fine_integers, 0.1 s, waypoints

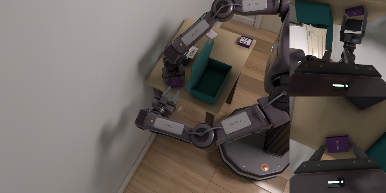R 562 11 869, 0 0 -100, -92 -40 0, 91. L 520 140 1006, -20 -96 -17, 98 -21 0, 40. Base. Camera 271 695 2184, 28 -37 -88, -93 -33 -16
56224,1124,86878,26240,-17221,-60,9082,52028,14011,100593,15023,12149,-12586,3954,0,0,0

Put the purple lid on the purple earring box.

56286,1121,85607,26238,-17239,-29,9082,51924,13972,100583,14954,12222,-12656,3954,-33,-33,-2
